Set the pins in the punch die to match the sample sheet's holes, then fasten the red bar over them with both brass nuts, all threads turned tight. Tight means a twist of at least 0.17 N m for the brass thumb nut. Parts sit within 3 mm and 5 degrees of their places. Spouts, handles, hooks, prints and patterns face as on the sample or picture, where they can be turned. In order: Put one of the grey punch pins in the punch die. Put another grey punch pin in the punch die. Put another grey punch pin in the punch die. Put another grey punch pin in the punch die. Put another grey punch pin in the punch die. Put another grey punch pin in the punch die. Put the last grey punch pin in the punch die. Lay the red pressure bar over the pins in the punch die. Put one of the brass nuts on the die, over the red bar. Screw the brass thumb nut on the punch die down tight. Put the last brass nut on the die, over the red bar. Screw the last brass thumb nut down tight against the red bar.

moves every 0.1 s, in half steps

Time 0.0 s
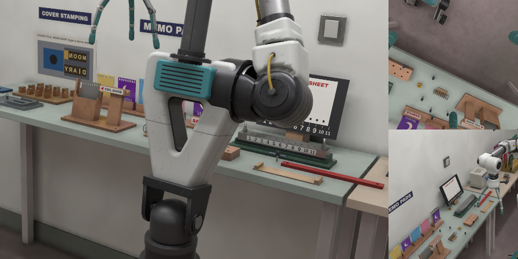C516 R455545610500600500414500552175t500404700i583548700m417548700e533475565

R499498497
B500504500
B500513500
B499526500
B499540500
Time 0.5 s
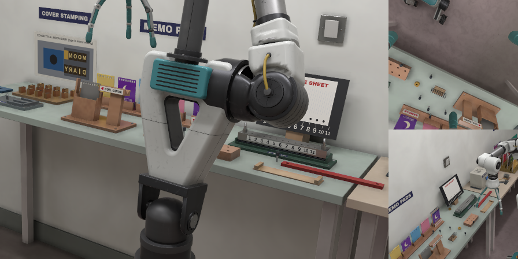C516 R451545612499600500414499552175t500404700i583548700m417548700e528475568

B499551500
B499560500
B499564500
B499566500
B499564500
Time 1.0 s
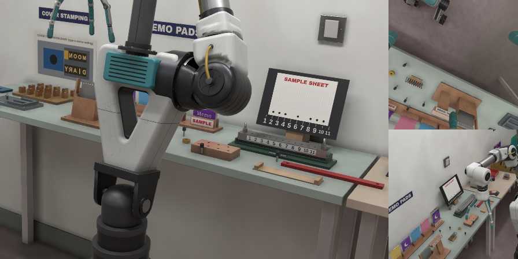C516 R420546630500600499414500552175t500404700i583548700m417548700e500476584

B498561500
B499554500
R504496495 B499546500
B499535500
B499523500
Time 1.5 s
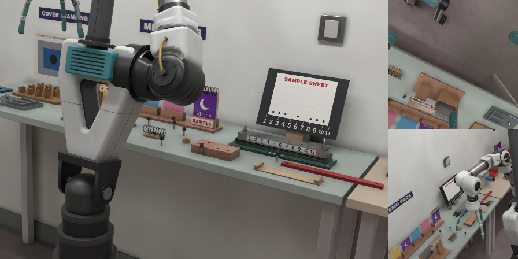C516 R398546643500600499414501552175t500404700i583548700m417548700e479475596

B500510500
hold
hold
hold
hold
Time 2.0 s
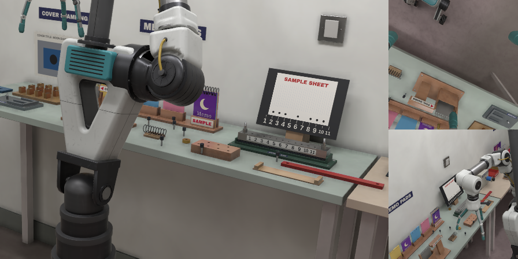C516 R400545642499600500414500552175t500404700i583548700m417548700e478474597

hold
hold
hold
hold
hold
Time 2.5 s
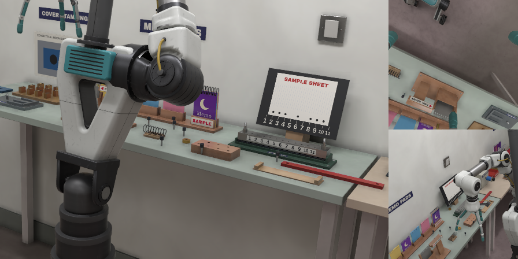C516 R398545643500600500414500552175t500404700i583548700m417548700e476475598

R509496503t500503500i498499500m502499500
R522496510t500508500i493496500m507496500
R548510521t500512500i490494500m510494500
R571530532t500511500i490495500m510495500
R590554541t500511500i491495500m509495500
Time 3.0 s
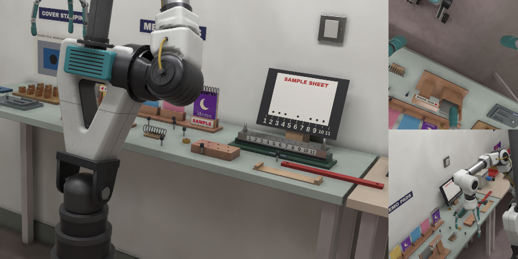C516 R407548646500600500414500552151t500418700i571541700m429541700e482475598

R601568545t500511500i491495500m509495500
R605576546t500511500i491494500m509494500
R605578546t500511500i491494500m509494500
R604580548t500511500i490494500m509494500
R604580548501502498500t500511500i490495500m510495500
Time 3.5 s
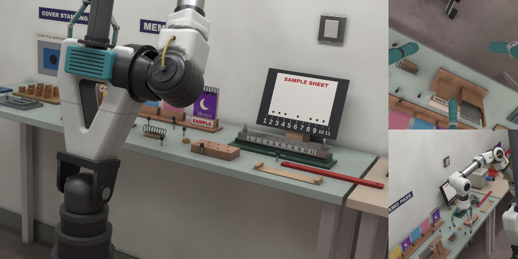C516 R428564656499600499414500552115t500437700i556532700m444532700e499478603

R604580548t500511500i490495500m510495500
R604580548t500511500i490494500m510495500
R604580548t500511500i490494500m510494500
R603580550t500512500i490494500m510494500
R603580550t500512500i490494500m510494500
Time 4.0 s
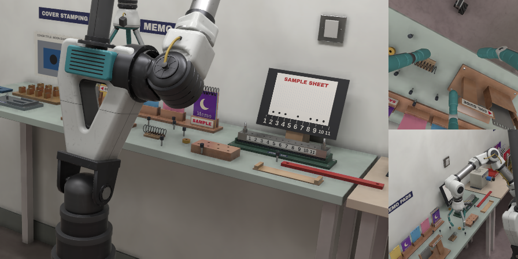C516 R450580666500600499415500552077t500457700i539523700m460523700e513485608

R601580549t500512500i490494500m510494500
R601580549t500512500i489494500m511494500
R602580547t500513500i489494500m511494500
R604580548t500511500i489494500m511494500
R603580550t500506500i495497500m505497500
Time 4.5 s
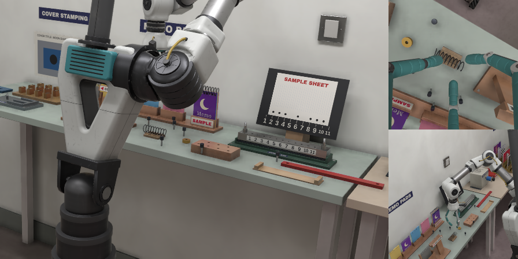C516 R472597676500600499415500552038t500476700i522513700m477513700e526494612

R603580550503502499500t500503500i495497500m505497500
R599580548t500505499i495497499m505497499
R593574544t500510497i488493496m512493496
R582568538t500499500i499500500m501499500
R560554528i503502501
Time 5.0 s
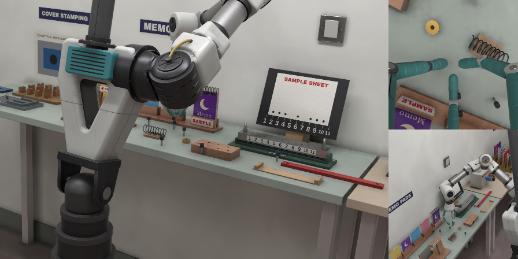C516 R491613686500600500415500553024t500481699i515509698m484509698e536505616

R540540519
R520522509
hold
hold
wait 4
R494496500
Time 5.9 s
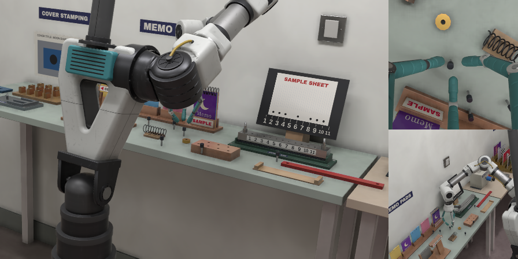C516 R496617688500600500415500553030t500478700i518511699m482511700e538509617

R492494499
hold
hold
hold
R503508503t500501500m501499500
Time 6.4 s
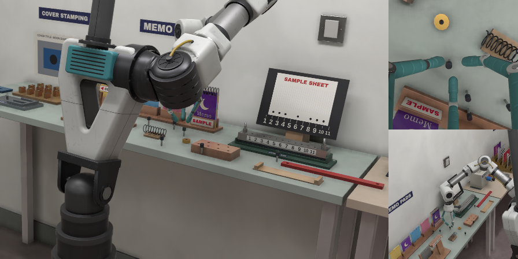C516 R495617688500600500415500553030t500478700i518511699m482510700e538508617

R507520509t500503499i498498499m503498499
R510530512t500508498i491494497m510494497
R509536512t500501500i499499500m502499500
R506532506t500506499i493496499m507496498
R501526503t500500501i502501502m499501502
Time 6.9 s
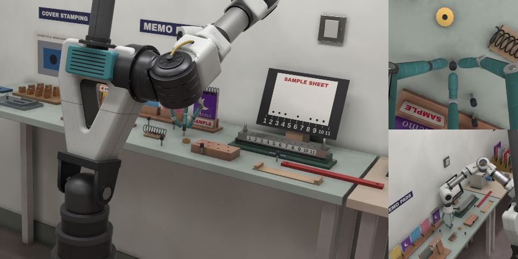C516 R497623690500600500415500553014t500485698i512507698m489506698e539512619

R500516500500500500500t500503501i498499501m502499501
R498510499t500502501i498499501m501500501
Rt500504500m503498500
Rt500501500i500501500m499500500
Rt500505498i495497498m506497498
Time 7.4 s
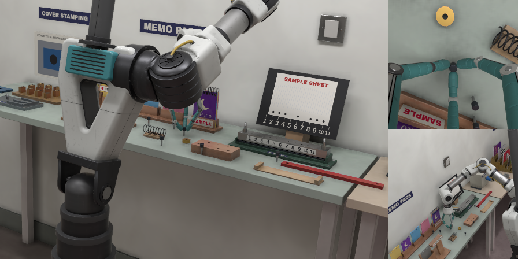C516 R497625690500600500415500553012t500488699i511507699m490506699e539513620

Rt500510496i487492494m514492494
Rt500516494i480488491m521488491
Rm519489492
R501492496m518489492
R512482491t500514495
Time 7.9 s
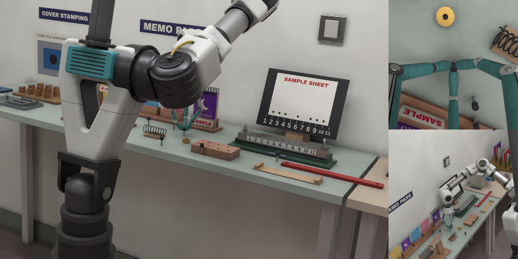C516 R497625689500600500415500553007t500490698i509505698m493505698e539513620

R532470477
R557464461
R583462447e574492431
R600464436e589504419
R608468430e603524409
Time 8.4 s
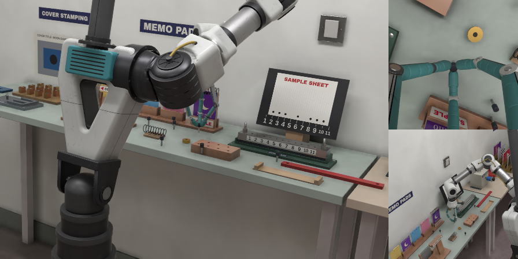C516 R512618680500600500415500553007t500490698i509505698m493505698e549510609

R613470428e599526402
R615472429e594540404
R616474431
R618476436e575542404
R622476439e567542403
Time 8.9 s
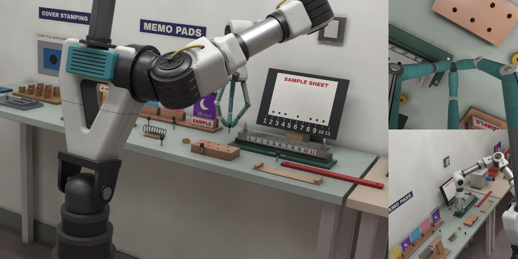C516 R536613667499600501415499553007t500490698i509505698m493505698e568516588

R624478445e555540411
R626480450
R626482456e540540425
R629484461e536548434
R631486462e530544439
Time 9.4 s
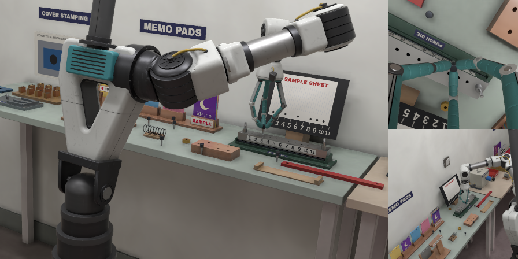C516 R562609657499600500415499553007t500490698i509505698m493505698e577524570

R632488463e523536447
R625492464e517526453
R612498466e511520468
R590506473
R562514482
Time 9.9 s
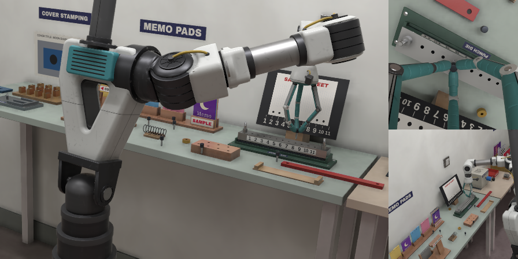C516 R586609650499600500415499553007t500490698i509505698m493505698e581529561

R534514489
hold
R503502499
Rm517488492
hold
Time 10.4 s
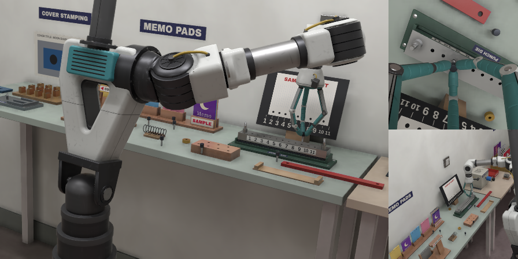C516 R589611649500600500415500553007t500490698i509505698m492504698e582531560

hold
R497500501
R497504501
R497510503
R497512501
R496516499
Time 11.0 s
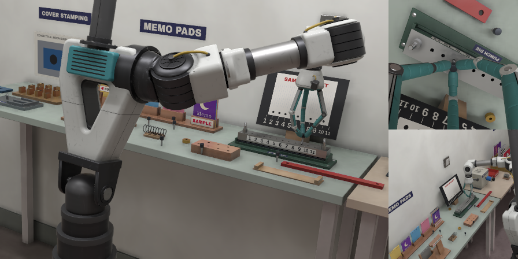C516 R589613650500600500415500553007t500490698i509505698m492504698e582531561

R497518497
R497522497
R497520497t500510497i486492495m514491494
R496516499t500503499i495497498m505497498
Rt500499500i501500500m499500500
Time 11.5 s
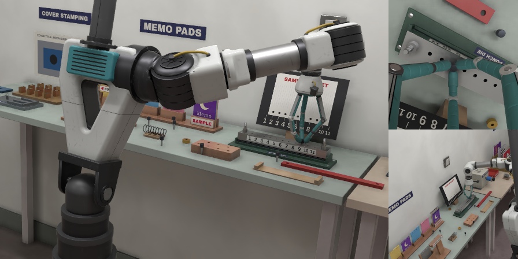C516 R589617649500600500415500553008t500489698i509505698m492504699e582533560

Rt500499500i501501500m499501500
Rt500499500i501501500m499501500
Rt500498500i502501500m498501500
Rt500498500
Rm498501500
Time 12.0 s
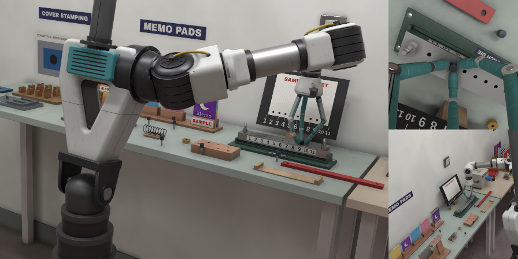C516 R589618649500600500415500553014t500486699i512507699m489506699e582533561

Rt500498500i501501500m497502500
R496490499i502501500
R496478501t500498501m498502501
R483458507500496500500i501501501
R464438519500490500500
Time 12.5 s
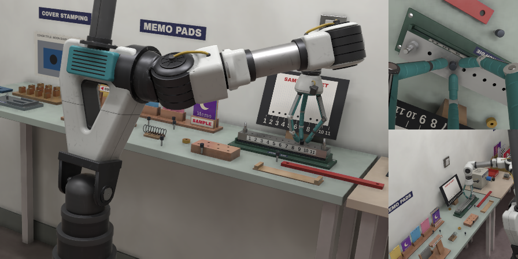C516 R589616650500600500415500553021t500483699i514508699m486509700e582532560

R437432535500484500500t500495500i504503501m495502500
R412442549500482500500i504502500
R394460560500480500500e478472567
R383476566500478500500m499501500e476476574
R378484569500478500500e472478577
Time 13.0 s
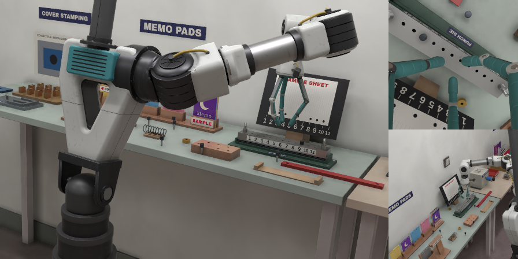C516 R572605659500600500409500542030t500478700i518511700m481511700e578526570

R378490569500478500500e468482584
R378494569500478500500
R378494569500478500500
R378498567500478500500
R378502567500478500500
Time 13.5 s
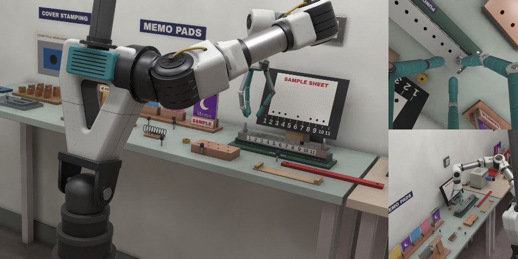C516 R548604674500600499404500527030t500478700i518511700m481511700e571522588

R378508567502478501500
R378512567502478501500
R378516567502478501500e441508587
R380520568502478501500e435510593
R380526568500478500500
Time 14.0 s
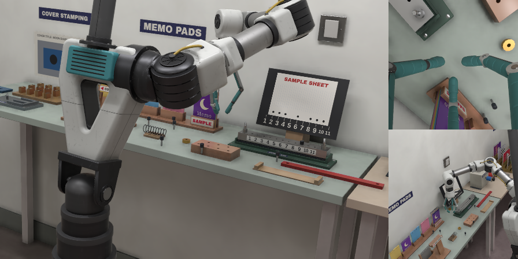C516 R524607688500600500401500512030t500478700i518511700m481511700e559523607

R380526568500478500500
R380528568502478501500
R381526566502478501500
R387526561502480501500
R397526556502482501500
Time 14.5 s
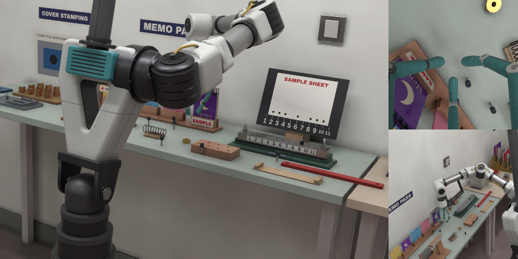C516 R500613702500600499400500496030t500478700i518511700m481511700e543528625

R415524546502486501500
R439520533
R463514521
R480508508
hold
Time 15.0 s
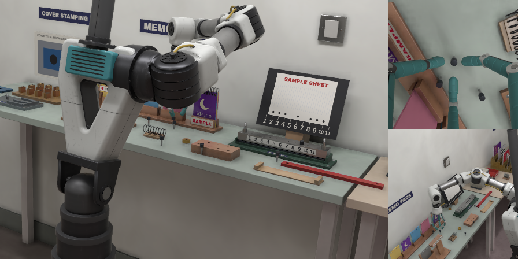C516 R488617709500600500400500490030t500478700i518511700m481511700e533532632

R496500499
hold
hold
R498498499
hold
R500498500
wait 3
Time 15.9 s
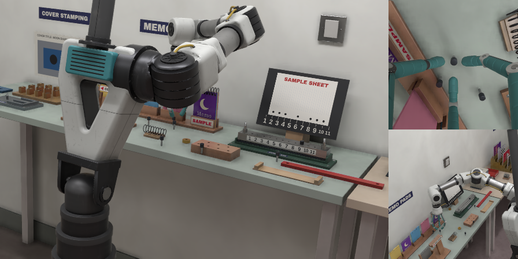C516 R488618709500600500400500490030t500478700i518511700m481511700e533532632

hold
R496508499t500502499i497498499m503498499
R496518499t500508498i490494497m510494497
R496526499t500502499i497498499m503498499
R496528499t500507498i492495497m508495497
R496526499t500497502i505503502m496503502
